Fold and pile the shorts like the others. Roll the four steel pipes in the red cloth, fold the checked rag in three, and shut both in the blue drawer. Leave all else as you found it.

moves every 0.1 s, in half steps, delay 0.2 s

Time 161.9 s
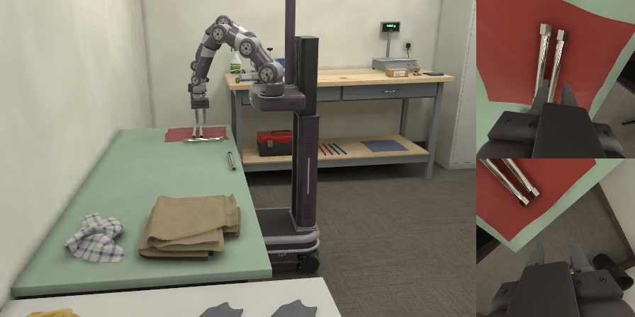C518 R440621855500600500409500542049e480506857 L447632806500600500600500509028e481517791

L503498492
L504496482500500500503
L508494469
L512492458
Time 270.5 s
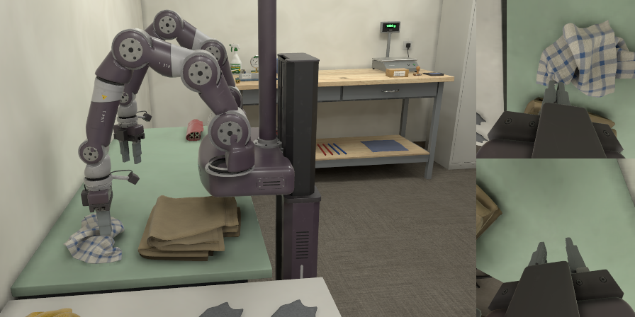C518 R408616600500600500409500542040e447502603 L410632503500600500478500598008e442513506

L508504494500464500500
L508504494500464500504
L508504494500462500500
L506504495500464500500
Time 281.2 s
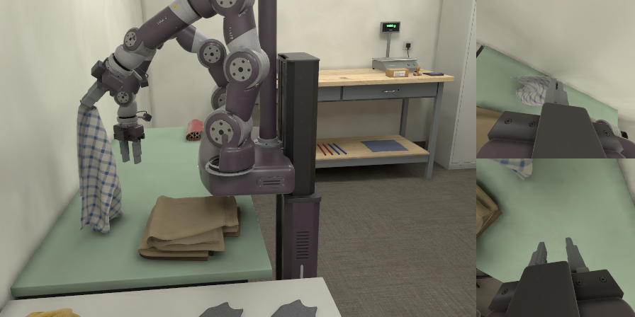C518 R408616600500600500409501542040e447502603 L397550537426566514478457588002e500485510

hold
hold
hold
hold
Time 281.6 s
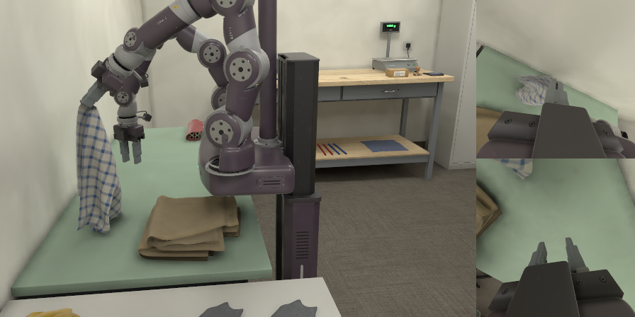C518 R408616600500600500409501542040e447502603 L397550537426566514478457588002e500485510

hold
hold
hold
hold
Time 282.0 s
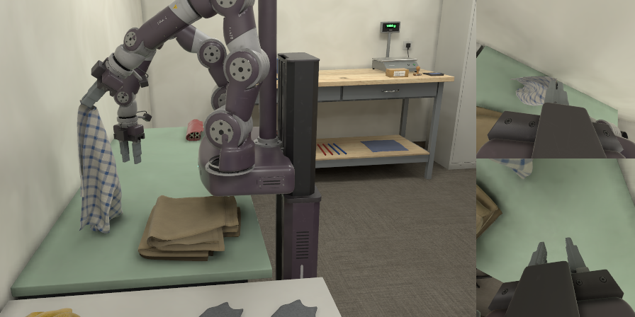C518 R408616600500600500409501542040e447502603 L397550537426566514478457588002e500485510

hold
hold
hold
hold
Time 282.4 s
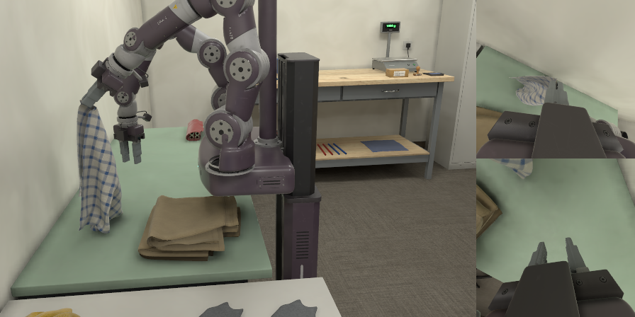C518 R408616600500600500409501542040e447502603 L397550537426566514478457588002e500485510

hold
hold
R502498499
R502492499e500492500 L502490499e498490501
R502478499e500480500 L502478499e498476501
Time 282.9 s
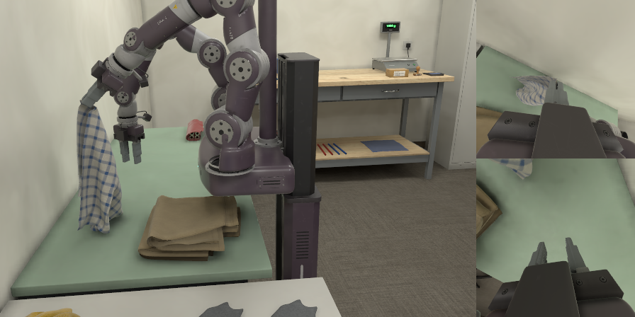C518 R408616600500600500409501542040e447502603 L397550537426566514478457588002e500485510

R502464499e500464500 L503464501e498464501
R503454501e500456500 L503454501e500458500
R503444501e505450502 L503444501e502454499
R502442499e507448501 L502442499e502452499
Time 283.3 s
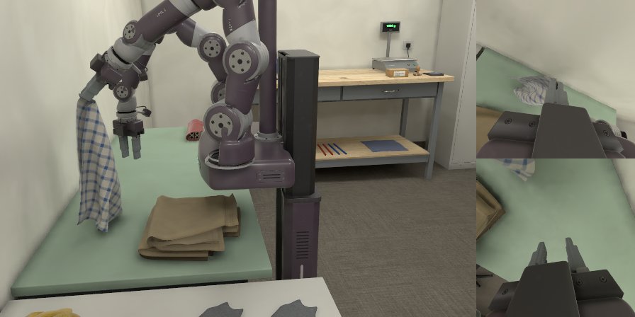C518 R408610599500600500409500542040e447497602 L397544537426566514478457588002e500481510

R502448499e503452501 L502448499e500452500
R500450500e500452500 L502450499e500454500
R500452500e500454500 L503452501e500454500
R503456501e498456501 L503454501e500454500
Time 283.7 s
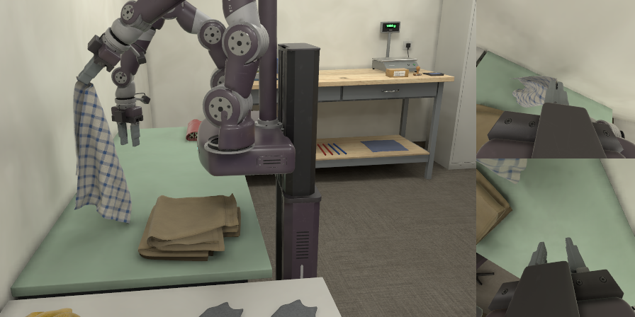C518 R408599599500600500409500542040e448487603 L397532537426566514478457588002e501471510

R503456501e498456501 L503456501e498454501
R502454499e498456501 L502454499e498456501
R502458499e497456499 L502458499e498456501
R502470499e491464500 L502470499e496458500
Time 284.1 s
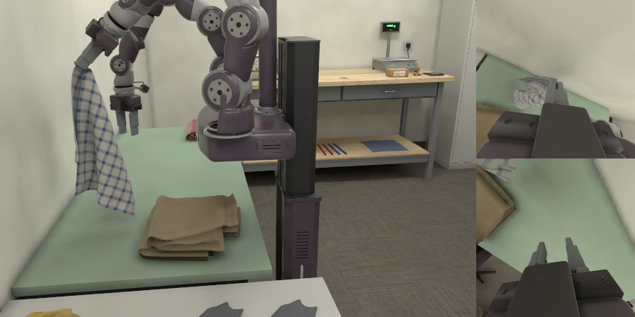C518 R408589600500600500409501542040e448477603 L397523537426566514478457588002e501461510

R502484499e493480499 L503484501e496476502
hold
R503498501
hold
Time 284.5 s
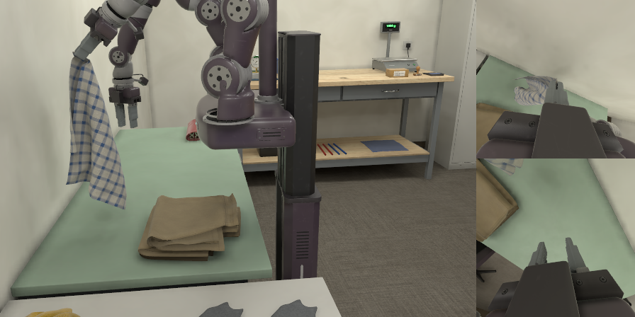C518 R408584599501600500409501542040e447469602 L397518537427566514477457588002e500453510

hold
hold
L502498499
hold
